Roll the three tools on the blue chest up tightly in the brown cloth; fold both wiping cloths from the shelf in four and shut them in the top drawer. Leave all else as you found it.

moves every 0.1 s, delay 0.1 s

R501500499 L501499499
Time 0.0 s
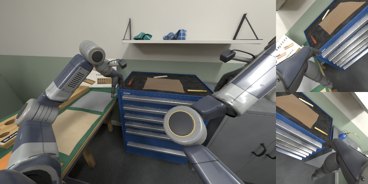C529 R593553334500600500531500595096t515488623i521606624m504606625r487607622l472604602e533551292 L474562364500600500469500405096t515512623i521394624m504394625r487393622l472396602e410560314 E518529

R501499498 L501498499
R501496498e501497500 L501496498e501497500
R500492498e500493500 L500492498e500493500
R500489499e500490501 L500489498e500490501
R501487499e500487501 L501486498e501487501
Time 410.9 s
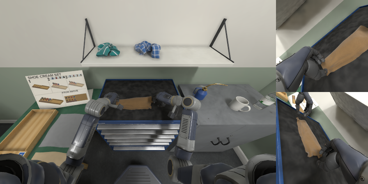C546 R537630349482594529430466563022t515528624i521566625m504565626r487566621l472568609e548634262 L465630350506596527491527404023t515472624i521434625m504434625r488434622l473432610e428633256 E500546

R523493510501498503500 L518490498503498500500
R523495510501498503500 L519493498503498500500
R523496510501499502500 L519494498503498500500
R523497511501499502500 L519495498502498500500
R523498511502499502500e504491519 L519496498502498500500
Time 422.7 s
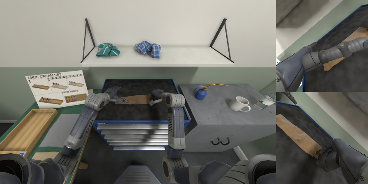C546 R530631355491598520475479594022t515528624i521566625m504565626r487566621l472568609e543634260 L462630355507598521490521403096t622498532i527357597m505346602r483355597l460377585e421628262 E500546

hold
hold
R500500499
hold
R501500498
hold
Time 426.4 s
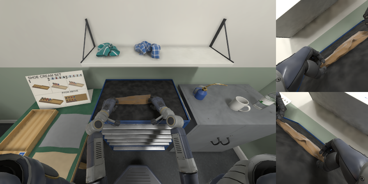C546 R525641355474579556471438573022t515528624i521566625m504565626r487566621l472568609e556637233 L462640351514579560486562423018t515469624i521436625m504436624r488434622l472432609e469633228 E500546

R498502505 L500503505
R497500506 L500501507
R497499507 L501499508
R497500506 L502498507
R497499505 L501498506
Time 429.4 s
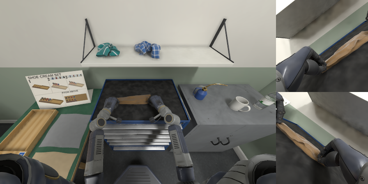C546 R523641361473577558471436571000t515541625i521551626m504548626r487547622l472549609e553637238 L463641358515577563487564424000t515461625i521451625m504452626r487453621l472451610e460635232 E500546

Rt502518493i499490496m500494497 Lt501491498m501503498
Rt503528487i498484493m501492495 Lt502482493i499509497m501506497
Rt504529485i498483492m501492495 Lt503473487i498515493m501509495
Rt504527486 Lt504471485i498517492m501509495
Ri495485493
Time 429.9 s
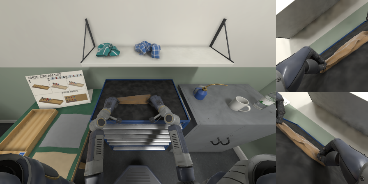C546 R523641361473577558471436571000t515548623i523550626m503545625r487547622l472549609e553637238 L463641358515577563487564424000t514455624i522450626m504453625r487453621l472451610e460635232 E500546

Ri497484493 Li498518492
hold
R499498499t504522489 L501499500
R499496500499501500500i501480492 L501496501499500500500
R500493502497502499500 L499494502497500501500
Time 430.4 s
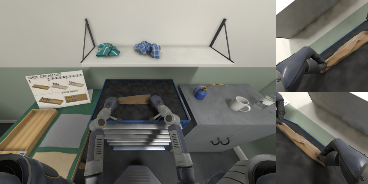C546 R523641361473577558471436571000t513549622i517555627m503545625r487547622l472549609e553637239 L463640358515577562487564424000t516455624i522448626m507454625r487453621l472451610e459636233 E500546

R500492502497502499500 L499492502496501501500
R500491502497502499500 L500492502496501500500
R500491502497502499500 L500492502497500500500
R500492502497502499500 L500492501497500500500
R500492502497502498500 L500493501497500500500e469499511
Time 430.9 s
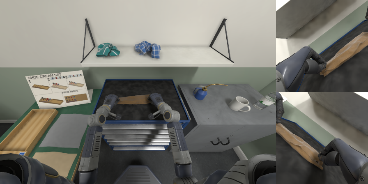C546 R523637362477581554473441576000t513549622i520553626m503545625r487547622l472549609e551637243 L463637360514581557486559420000t516455624i522448626m507454625r487453621l472451610e447637238 E500546

R500492501496502498500 L500493502497500500500t500494498i499507498m497498499r500496500l501498500e467498513
R499491501496501499500t502494502i501497499m501505501r500504500l500502500 L499493502496500500500l501496500e472497515
R500492502497501499500l500504500 L500492502497500500500i499506497e478496515
R501495501 L500494501t501491497i499507497m499500499e487497509
Rt501504499i499491497m501501500 Lt500495498i499505498m499500500e495499504
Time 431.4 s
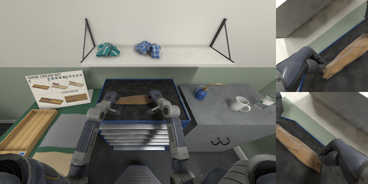C546 R523633363480585549474447580000t515548623i521555627m504547624r487550622l472552609e548637248 L463633361514584552486553417000t515456624i522449626m504452624r487449621l473447610e434635244 E500546

Rt501504498i499491497m500501500 L501499498500501500500t500499499i500501499m500498501
Rt500499500i500494498m500502501 Lt500502499i500499500m500498501
Rt500496501i500496499m499503501
Rt500496500i500496499 Lt500499499i500499500
Lt501495499i500500499m500501500
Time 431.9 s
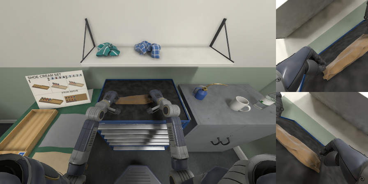C546 R523633363480585550474447580000t515548623i522555627m504548624r487551622l472553609e548637248 L463633361515585551485553417000t514460624i521451625m504450625r487449621l473447610e433635244 E500546

hold
Rt499498500
Lt501497499i500498500
Lt501498499
hold
Lt501497498i501498500
Rt499498500 Lt501496498
Ri500498499 Li501499500
Rm499503501 Lt501495499i501497501
R500499501497501499500t499495501i501501500m499506502r500502500l500502500 L500500500496499501500t501498500i500494502m500498500r500498501l499498500
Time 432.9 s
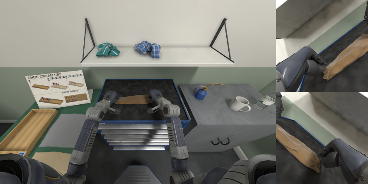C546 R523633363480585550474447580000t514545622i522551626m503548624r487551622l472553609e548637248 L463633361515584551485553417000t513459623i522451625m504450625r487449621l473447610e433635244 E500546

R498499503492503498500t499488502i501511503m498510502r500509500l499508500 L501500502491497501500t501507501i501489502m500492501r500491501l500494500
R497500504489504497500t500481501i501518502m498515502r500516500l500511500 L501499504489496501500t500516500i500483500m500485500r500486500l498487500
R498500505488504497500t500482501i501519502m500516501r501512500l500514500 L500499504489496502500t500517500i500484500m500488499l500489500
R499500504488504497500t501489500i499512500m500511500r500505500l501510500 L500499504489496502500i499489499m500489499r500491500
R499500503488504497500i499506499m500506499r500505500l500507500 L501500503488496502500i499494499m500494500r500494500l501493500
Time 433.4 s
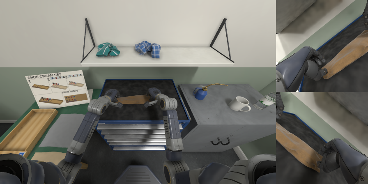C546 R523633365487594533477465591029t513524623i523569628m502567627r488565622l472568609e542634259 L463633363509593534490535407025t514475624i522432627m504436625r487435621l472434610e424630258 E500546

R498501503489504497500i499501498m501502499r500504500 L501500503488496502500t501501501
R498502504489504497500t501500500i499499498e484489521 L501501503488496502500i500500499
R498503504488504497500t500501501m502500500 L501502504489496501500
R498503503488504498500 L501503504489496501500t501499500i500501500
R499508503489503498500t500501501m501499500 L501508503488496501500
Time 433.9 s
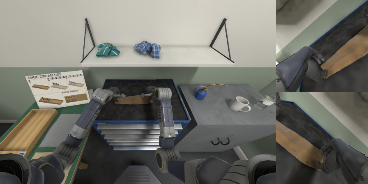C546 R522635367494599512483488598030t514524624i521569626m504569626r488569622l472571609e535628270 L463635364505599513497513401029t515476625i522431626m504432625r487431621l472429610e420623274 E500546

R499515503489503498500t501501500i500499499 L501515503488497501500t500499500
R500516502492502498500m500499499 L501515501491498501500
R500510500i500499500 L501510500
R501505499499500500500 L501506499
R500504498t500501500i500501500r500497500l500497500 L501505498
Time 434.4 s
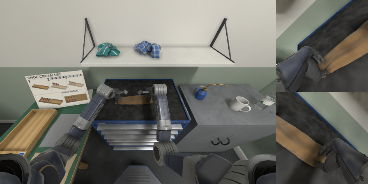C546 R521642368497600499486500599028t515525624i521568625m504568625r488569622l472571609e533626274 L463642365503600500500500400028t515475625i521432626m504432625r487431621l472429610e421621278 E500546

R501505499t500505499i499499499m500498500r500495500l500495500 L500505498
R501505499t501510498i499496499m500497499r500495500 L500506499
R501503499 L500504500
Rt500505499m500498500r500498500l501498500
R500500499t500500501r500498500
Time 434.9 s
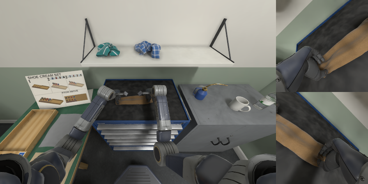C546 R521644368496600499486500599016t516534622i520564624m504565624r488563622l472565609e533627273 L463644365503600500500500400027t515475625i521432626m504432625r487431621l472429610e421622277 E500546

R500500499t499497501i500501500l500498500
Rr500498500l500498500
Rr500498500l500498500
Rt500498501i501501501 Lt500499500i500502500r500501500l500501500
Rt500503500i500498500m500498500 Lt500495500i500506500m500505500r500505500l500505500
R500500501t501509497i500495499m500497499 L501501501
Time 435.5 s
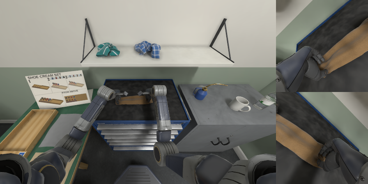C546 R521644368496600499486500599019t515531624i521565625m504565625r488560622l473563609e533627273 L463644365503600500500500400027t515474625i521433626m504432625r487432621l472430610e421622277 E500546

Rt501514496i500492498m500495499l500499500 L501501502t500495500i500507500m500505500r500505500l500506500
R500500501t501512496r500499500 L500500502t500495500i500507500m500505500r500505500l500506499
R500500502l500499500 L500500502t500495500i500507500r500505500l500506500
Ri500496500m500498500r500498500l500498500 L501500502t500495499i500507499m500505500r500505500l500506500
R500499501t500503500m500498500r500498500l500498500 L501500501t499494499i499507499m500505500r500505500l500505500
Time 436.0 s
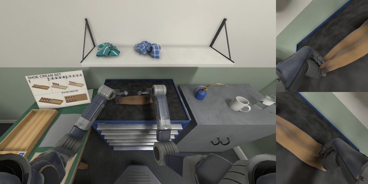C546 R521644369496600499486500599000t516544620i521558623m504559624r488559622l473562609e533626274 L463644367503600500500500400011t516467625i522443626m504440625r487440622l472439609e421621279 E500546

R500499502t500503499i500496499m500498500r500498500l500498500 L501500501i499507499m500505500r500505500l500506500
Rt501505499i500496499m500497500r500498500l500498500 L500500502t500495500m500505500r500505500l500506500
R500500501i500495499r500497500l500497500 L500500503t500495500i500507499m500505500r500505500l501506500
R500500501t500506499 Lt501499499i500506498m500505500r500505500l501506500
Rt500506498i499494498m500498499r500498500l500498500 Lm500506500r500505500
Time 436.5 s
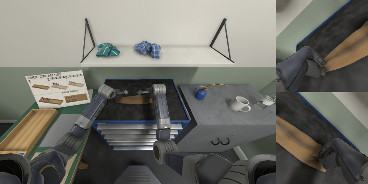C546 R521644370496600499486500599000t516544621i521558624m504557624r488556622l472558609e533626275 L463644368503600500500500400004t514466626i521448626m504447626r487447622l472448610e421620280 E500546

Rt500507497m500497499r500498500l500498500 Lm500506500r500505500
Rt500507497i499493497 Lt501489498i500502499m500501499
Ri500493498 Lt502481496i499505498m501501498
Lt502475493i499508497m501502497
Lt503476492i499509496
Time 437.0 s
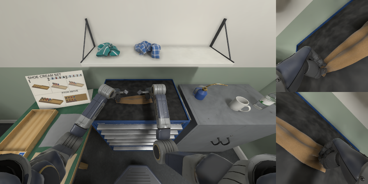C546 R521644370496600499486500599000t516544621i521558625m504555624r488554622l472556609e533626275 L463644368503600500500500400001t514467625i521452625m504450625r487453622l473451610e421620280 E500546

Lm500504498
Rt500508497r500499500l500499500
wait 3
Rm501498499
hold
hold
R501499499
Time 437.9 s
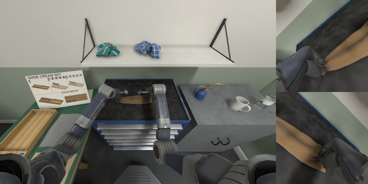C546 R521644370496600499486500599000t516544621i521558625m504555624r488553622l472555609e533626275 L463644368503600500500500400000t515465625i522449626m504450625r487453622l473451610e421620280 E500546

R501496500502500500500 L500497499501501500500
R501493500503500500500 L500494499503501500500
R501492499503500500500 L500492499503501500500
R501491499503500501500i499492497 L500491499503501500500
R501491499503500501500 L500490499503501500500e496497500
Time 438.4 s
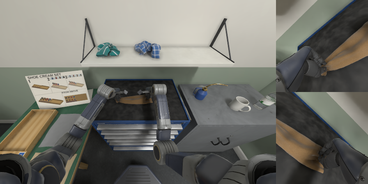C546 R521641371496600504486496599000t516544621i521558625m505555624r488553622l472555609e533626274 L463641368504600504498504400000t515465625i522449626m504450625r487453622l473451610e421621279 E500546

R502492499503500500500 L500491499503501500500e496497500
R501492499502500500500 L500491499503501500500
R501492499502500500500 L500492499503501500500
L500495499
hold
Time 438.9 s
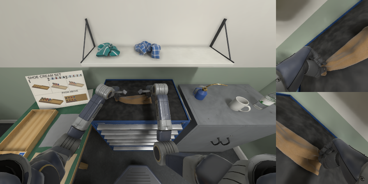C546 R522637371496600508486491599000t516544621i520558625m505555624r488553622l472555609e533626274 L463638368504600509497509400000t515464625i522449626m504450625r487453622l473451610e420620278 E500546

hold
hold
hold
L501498499
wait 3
L501503499498500500500
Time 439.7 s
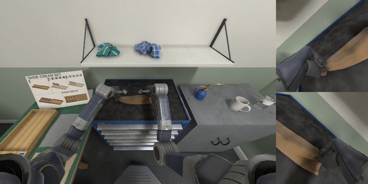C546 R522637371496600508486492599000t516544621i520558625m505555624r488553622l472555609e533626274 L463637368504600509497509400000t515464625i522449626m504450625r487453622l473451610e420620278 E500546

L501508499497499500500
L501510498497498500500
L501510498496498500500
L501509499496499500500
L501508499497499500500
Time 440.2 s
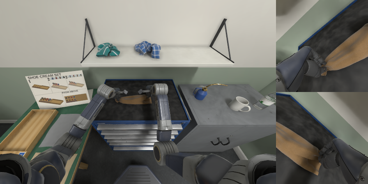C546 R522637371496600508486492599000t516544621i520558625m505555624r488553622l472555609e533626274 L463643368504600502499502400000t515464625i522449626m504450625r487453622l473451610e421620279 E500546

L501505499
hold
hold
L500501497t502480493
L500501496t502487495i498505498m500499499r500495500l499495500
L501500495t501500498i499492500m500489500r500490500l497483501
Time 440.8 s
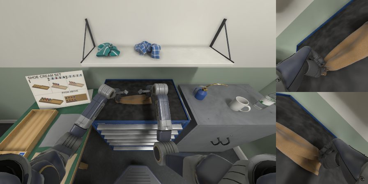C546 R522637371496600508486492599000t516544621i520558625m505555624r488553622l472555609e533626274 L463644368504600501500501400000t515464625i522449626m504449625r487453622l473451610e421621279 E500546

L501500494t500509500i499484500m500488500r499481500l499480500
L500500495t500513500i500484499m501486500r500486500l501484500
L500500496t500512501i500488499m501488501l502494499
L501499495t500505501i500495500m500490501r501494500l501497499
L501499495t500501500i500499500m500493500
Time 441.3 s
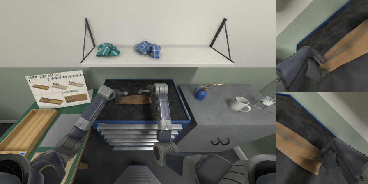C546 R522637371496600508486492599000t516544621i520558625m505555624r488553622l472555609e533626274 L463644366504600501500501400028t515475624i521432625m504432625r487435622l472431610e421622277 E500546

Lm500496500
Li500501500
Lm500500501
Lt501495499i500502499m500499500r500503500l500503500
R500499499 L500498499t501488498i500505499m500501500
R501496500501500501500 L500491498502501500500t502482495i500508498m500503499
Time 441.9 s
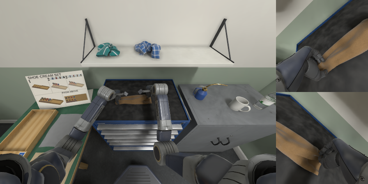C546 R522637371496600508486492599000t516544621i520558625m505555624r488553622l472555609e533626274 L463644365504600501500501400027t515473624i521433625m504428625r488432622l472431609e421622277 E500546

R501493501502500501500 L500484497505501499500t501486496
R502491502502500500500 L500483497507501499500t500494498m500503499r500502500l500502500
R502491502502500500500 L500485496507501499500t499503502i500499501m500501501e496502494
R502492503502500500500 L502489495506501498500t499517504i500492502r500497500l500496500
R501493504502500500500 L502493495506501498500t499516504
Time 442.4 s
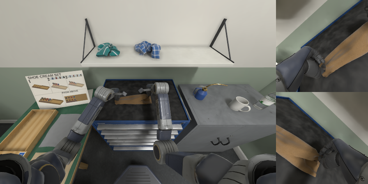C546 R522634373495599511486489598000t516544621i520558625m505555624r488553622l472555609e533625275 L463636364505599511498511401010t516460621i521439624m504431625r488435622l472434609e420623273 E500546

R501494504502500501500 L503495495506501499500
L503496496
L502498498501500499500
hold
L500500499500500500500
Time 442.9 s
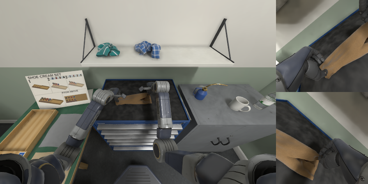C546 R522632374494599513486486598000t516544621i520558625m505555624r488553622l472555609e533625276 L464635363508598517498517402028t515474624i521432625m504431625r488431622l472429609e421625270 E500546

hold
L501499499
L501499498500503500500
R501499499 L501500497500509501500
L500500497501515502500
L500500497501517503500
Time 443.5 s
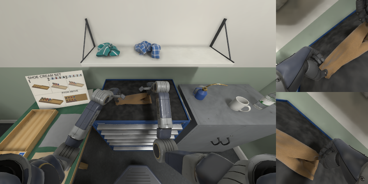C546 R522632374494599513486486598000t516544621i520558625m505555624r488553622l472555609e533625276 L464635362508598516488517402028t515475624i521432625m504431625r488431622l472429609e419625269 E500546

L500500497500517503500
L501501497500517503500
L501501496500517502500
L500500496501516502500
L500500497501516503500e488490505
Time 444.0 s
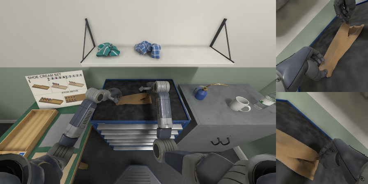C546 R522632374494599513486486598000t516544621i520558625m505555624r488553622l472555609e533625276 L464635361508599514456517412028t515475624i521432625m504431625r488431622l472429609e414622269 E500546

L500500497500517503500
L501501497500517502500
L501501497500517502500
L500500496500517503500
L501500496500517503500
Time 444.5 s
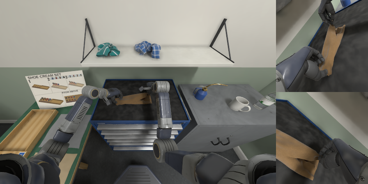C546 R522632374494599513486486598000t516544621i520558625m505555624r488553622l472555609e533625276 L464636360507599512429514431028t515475624i521432625m504431625r488431622l472429609e409617273 E500546

L501500496501517502500
L501500497501516502500
L501501497500516503500
L501501497500517503500
L501501496500517503500
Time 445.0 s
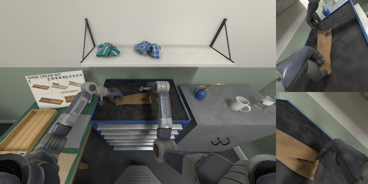C546 R522632374494599513486486598000t516544621i520558625m505555624r488553622l472555609e533625276 L464637359506599511410510458028t515475624i521432625m504431625r488431622l472429609e407612278 E500546

L501500496500517502500e498488513
L501500497500514502500
hold
hold
L501499498500500500500
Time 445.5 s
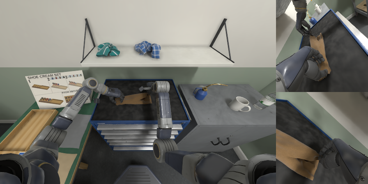C546 R522632374494599513486486598000t516544621i520558625m505555624r488553622l472555609e533625276 L464637357505599510402507479028t515475624i521432625m504431625r488431622l472429609e407608282 E500546

hold
L501501499
L501506499500501502500
L502510499500502503500
L502511499499502503500
L502510499499501503500
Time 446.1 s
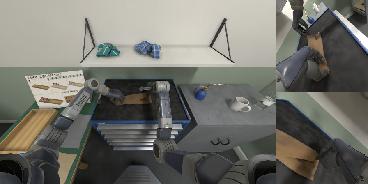C546 R522632374494599513486486598000t516544621i520558625m505555624r488553622l472555609e533625276 L464641357502600509402504481028t515475624i521432625m504431625r488431622l472429609e408609283 E500546

L502509499500501503500
L502508499500501503500
L501505499
hold
Lm499500500
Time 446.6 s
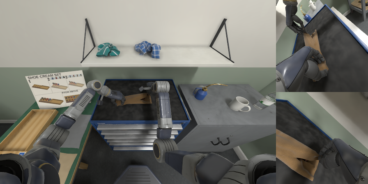C546 R522632374494599513486486598000t516544621i520558625m505555624r488553622l472555609e533625276 L465645358498600509402500482028t515475624i521432625m504432625r488432622l472429609e408609284 E500546

hold
Lt500495500i500504500m500505500r500505500l500505500
hold
Lt500495500i500504500m500505500r500505500l501505500
Lt500496500i500504500m500505500r500505500l501505500
Lt500496500i500504500m500505500r500505500l500505500
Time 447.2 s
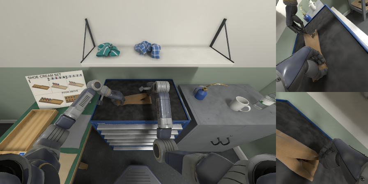C546 R522632374494599513486486598000t516544621i520558625m505555624r488553622l472555609e533625276 L465645358499600509402500482018t515469624i521436625m504437625r488437622l473435609e408609284 E500546

Lt500496500i500504500m500505500r500505500l500505500
Lt500495500i500504500m500505500r500505500l500505500
Lt500495500i500504500m500505500r500505500l500505500
Lt500495500i500505500m500505500r500505500l500505500
L500502499t500495500i500505500m500505500r500505500l500505500
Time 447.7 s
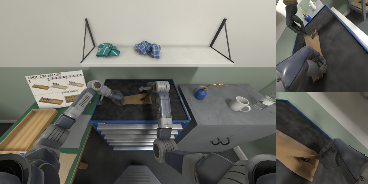C546 R522632374494599513486486598000t516544621i520558625m505555624r488553622l472555609e533625276 L465645358499600509402500482006t515464625i521442625m504444626r488445622l472443609e408609284 E500546

Lt500494500i500505500m500506500r500505500l500505500
Lt500493499i500506500m500507499r500506500l500505500
Lt500497499i500506500m500503499l500505500
Li500507499
Lt499494498i500504498m501503498
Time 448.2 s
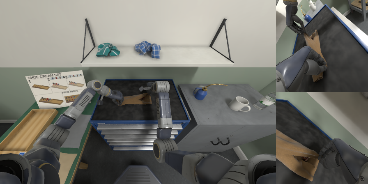C546 R522632374494599513486486598000t516544621i520558625m505555624r488553622l472555609e533625276 L465644358499600509402500482000t515462625i521447626m504448626r488452622l472450609e408609284 E500546

Lt500487496i500506497m501504498
Lt501481493i499509496m500506497
Lt502478492i499510496m500505498
hold
L502501499
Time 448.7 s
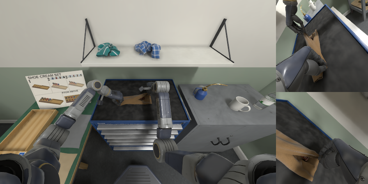C546 R522632374494599513486486598000t516544621i520558625m505555624r488553622l472555609e533625276 L465645358498600509402500482000t515461625i521449626m504451625r488452622l472451609e408609284 E500546

L503501499m501505498
L504501499
L504501499
L504501499t502478492
L504501499
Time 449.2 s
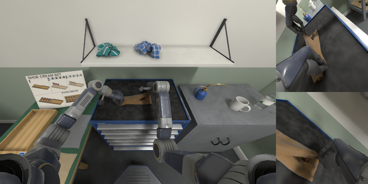C546 R522632374494599513486486598000t516544621i520558625m505555624r488553622l472555609e533625276 L466645358498600509402500482000t515461625i521450626m504451625r488453622l472451609e409609284 E500546

L504501499
L504501499i499510496
L504501499
L503501499
L502501499
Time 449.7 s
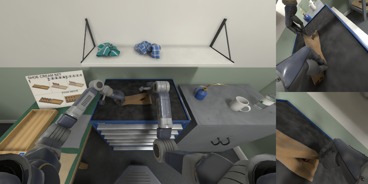C546 R522632374494599513486486598000t516544621i520558625m505555624r488553622l472555609e533625276 L468645358498600509402500482000t515461625i522450625m504451625r488453622l472451609e410609285 E500546

hold
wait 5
L501493500
L500485502
L499481504
L498482505e497487510
